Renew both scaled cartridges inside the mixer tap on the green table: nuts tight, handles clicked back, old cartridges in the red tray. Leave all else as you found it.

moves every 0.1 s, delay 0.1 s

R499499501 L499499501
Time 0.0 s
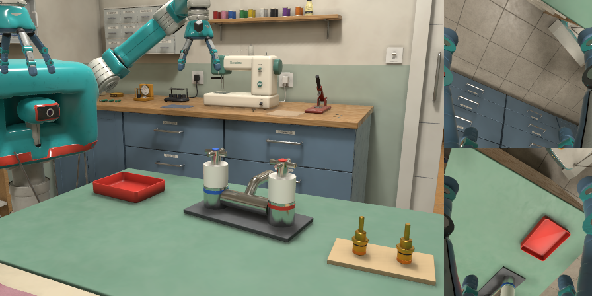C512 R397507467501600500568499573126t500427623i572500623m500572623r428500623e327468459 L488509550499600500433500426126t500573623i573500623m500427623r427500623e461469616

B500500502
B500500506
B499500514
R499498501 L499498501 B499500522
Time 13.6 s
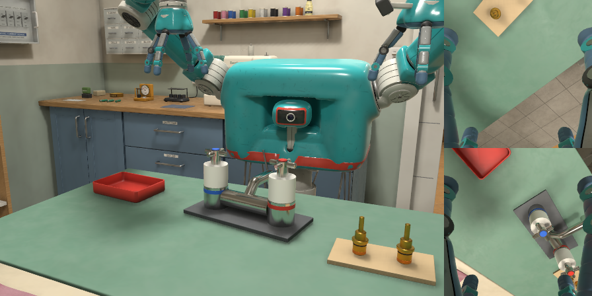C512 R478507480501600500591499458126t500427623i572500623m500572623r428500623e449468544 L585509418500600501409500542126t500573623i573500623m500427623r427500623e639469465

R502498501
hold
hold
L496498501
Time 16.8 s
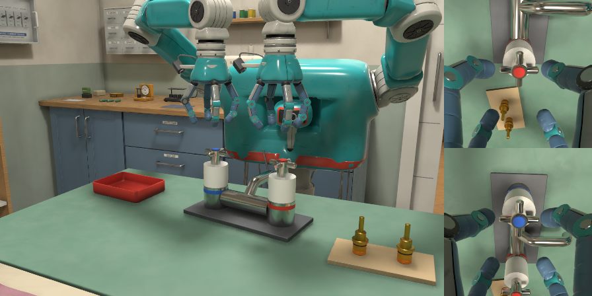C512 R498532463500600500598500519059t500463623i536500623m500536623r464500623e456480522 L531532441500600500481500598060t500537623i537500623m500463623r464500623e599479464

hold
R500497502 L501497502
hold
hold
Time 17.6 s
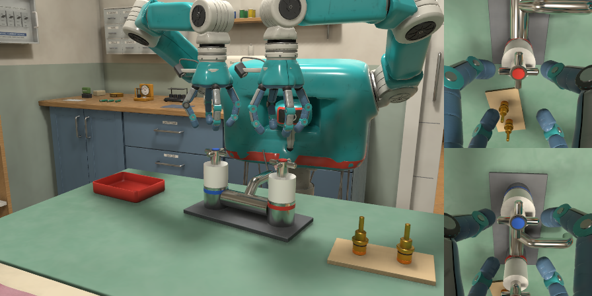C512 R500537463500600500598500519057t500465623i535500623m500535623r465500623e456480521 L532537441501600500482500598057t500535623i535500623m500465623r465500623e601480463

R503536499t500504500i496500500m500496500r504500500 L503538499t500495500i495500500m500505500r505500500
R500528502499501499500t500504500i496500500m500496500r504500500 L500528502500501500500t500495500i495500500m500505500r505500500
R501518501t500504500i496500500m500496500r504500500 L500518502t500495500i495500500m500505500r505500500
R501508501500500500500t500504500i496500500m500496500r504500500 L500509501t500495500i495500500m500505500r505500500
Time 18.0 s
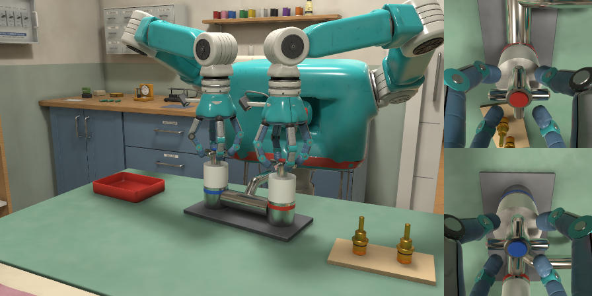C512 R501551462501600500599499517047t500470623i530500623m500530623r470500623e456487518 L534552440500600500484500599044t500529623i529500623m500471623r471500623e603486459

Rt500504500i496500500m500496500r504500500 L500502501t500495500i495500500m500505500r505500500
Rt500504500i496500500m500496500r504500500 Lt500495500i495500500m500505500r505500500
Rt500504500i496500500m500496500r504500500 Lt500495500i495500500m500505500r505500500
Rt500504500i496500500m500496500r504500500 Lt500495500i495500500m500505500r505500500
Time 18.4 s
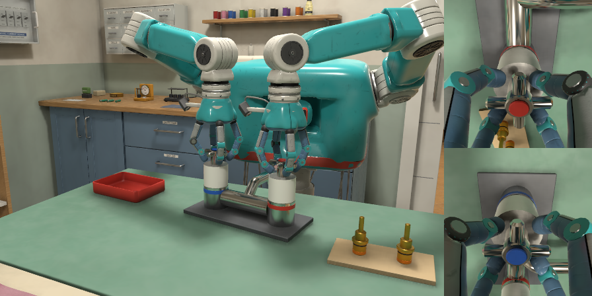C512 R501553462500600500598500517037t500475623i526500623m500526623r474500623e456488517 L533554440500600500484500599032t500522623i523500623m500477623r477500623e602488459

Rt500504500i496500500m500496500r504500500 Lt500495500i495500500m500505500r505500500
Rt500504500i496500500m500496500r504500500 Lt500495500i494500500m500506500r506500500
Rt500504500i496500500m500496500r504500500 Lt500495500i494500500m500506500r506500500
Rt500504500i496500500m500496500r504500500 Lt500501500i494500500m500506500r506500500
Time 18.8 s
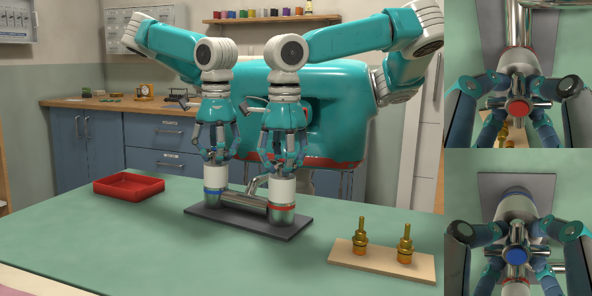C512 R501553462500600500598500517028t500480623i521500623m500521623r479500623e456488517 L533554440500600500484500599021t500517623i517500624m500483624r482500624e602488459

Rt500504500i496500500m500496500r504500500 Lt500501499m500506499r501500499
Rt500499500i496500500m500496500r504500500 Lt500485493i481500489m500519489r520500489
Ri495500500m500495500r505500500 Lt500472483i466500473m500533474r535500473
Ri499500500m500495500r505500500 Lt500471481i464500469m500535470r537500469
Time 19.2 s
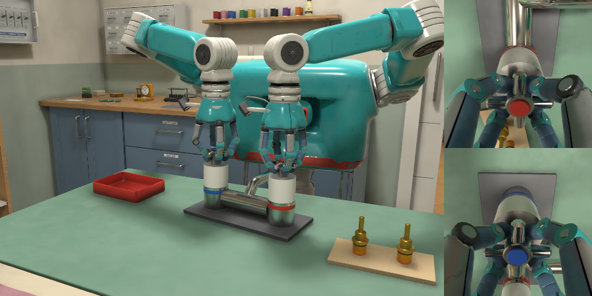C512 R501553462500600500598500517022t500481623i517500623m500517623r483500623e456488517 L533554440500600500484500599016t500516623i514500623m500486623r484500623e602488459

Ri501500500m500495500r501500500 L501497501t500475483i468500474m500531475r534500473
Rt500506497i489500495m500491495r510500495 L501494501t500472480i465500471m500534471r537500469
Rt500520489i471500481m500474481r527500481 L501490501t500469477i463500466m500537466r540500464
Rt500529480i459500465m500462464r539500465 L501486501t500467473i460500460m500539461r542500458
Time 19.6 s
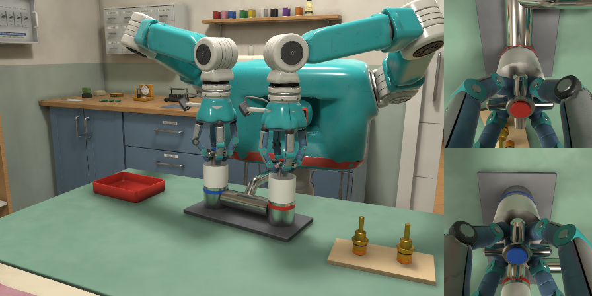C512 R501553462501600500598499517018t500482622i516500623m500513623r486500623e456488517 L533553440501600500484500599015t500516623i513500622m500487622r485500623e602488459

Rt500529479i460500463m500462464r539500463 L501486501t500471479i465501469m500535470r538501467e500492504
R500494501t500529478i460500462 L503479502t500475483i470501476m500530477r534501474
R499490501t500530477i458500460m500462462r539500462 L507474503t500473481i468501474m499532474r536501471
R500486501t500528479i460500463m500464466r537500466 L516478506t500475483i470501477m499530477r534501474
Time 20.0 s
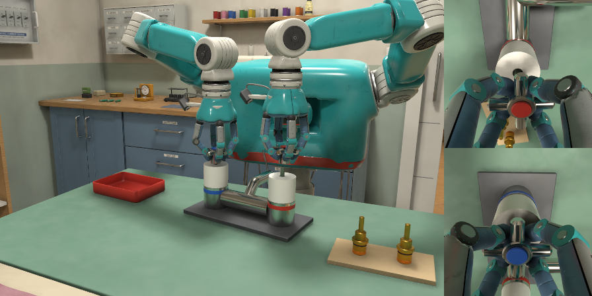C512 R501552462500600500598500517015t500483622i515500622m500511621r488500621e456488517 L534546440500600500484500599015t500516623i513500622m500487622r485500623e603484460

R500485501t500523485i465500473m500470476r531500475 L526486508t500473482i468501474m499532475r536501471
R501478504t500522486i466500475m500471478r530500477 L536492511t500470478i465501469m499535470r539501466
R502473510 L543496514t500468475i462501464m499538465r541501461
R504478521i466500474 L547500515t500467473i461501462m499539462r542501458e548491503
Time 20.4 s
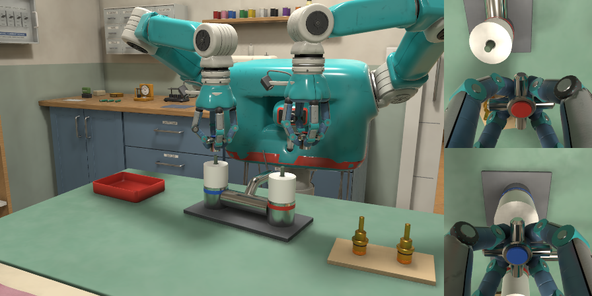C512 R501544463501600500598499517015t500483622i515500623m500512622r488500622e456485518 L547541443500600500484500599015t500516623i513500622m500488622r485500623e614479461

R504487530t500525483i463500469m500468473r533500472 L548505514i461501462m499539462r542501458e547494505
R506496540500499500500t500528480i460500464m500465468r536500468 L545515514i461501462m499538463r542501458e544501504
R507502545t500530477i458500458m500462463r538500462 L539526512i461501462m499538463r542501458e536508502
R507513543500499500500e488494516 L528537508i461501462m499538463r542501458e523513498
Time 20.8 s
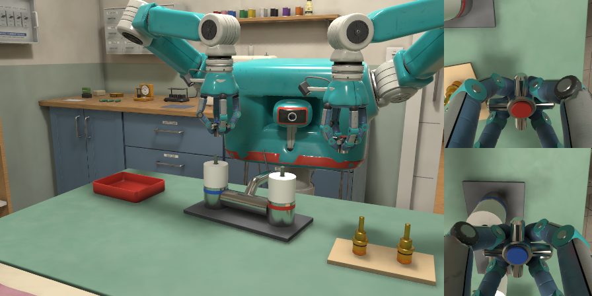C512 R504541477500600500598500518015t500483622i515500623m500511621r488500622e452480525 L567546449500600500484500599014t500515623i512500622m500488622r485500623e635477462

R505525536500498500500r538500463 L516544505i461502462m499538463r542501458e510517493
R503536524m500463464 L507548502i461502462m499538463r542501458e499519489
R502543514501499500500 L503549501i461502462m499538463r542502458e493520488
R502547507 L501542500i461502462m499538463r542502458e491519489
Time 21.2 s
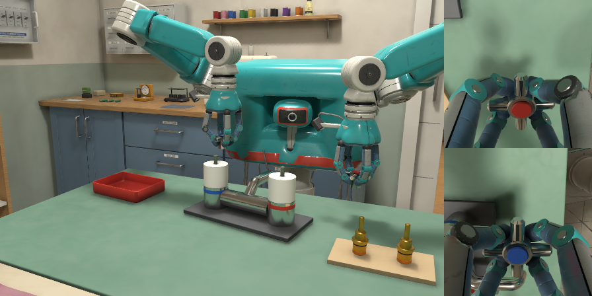C512 R506553490500600499598500520014t500483622i515500622m500511621r488500621e447480529 L573566451500600500484500599014t500515623i512500622m500488622r485500623e640484459

R501548504500499500500 L500534501i461502462m499538463r542502458e492516491
R500543502 L500522501i461502462m499538463r542502458
R500536501500499500500 L500513501i461502463m499538463r542502458
R501525501 Li462502462m498538463r542502457
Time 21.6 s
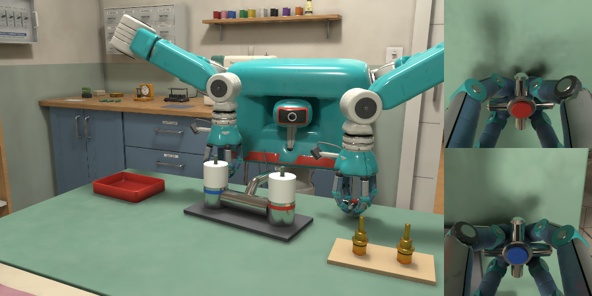C512 R506574491500600500598500521014t500483622i515500622m500511621r488500621e448489523 L573580451501600500484500599014t500515623i512500622m500488622r485500623e637491456

R501514501 Li462502462m498538463r543502457
R500505501 Li462502462m498538463r543502457
Li462502463m498538463r543502457
Li462502463m498538464r543502457
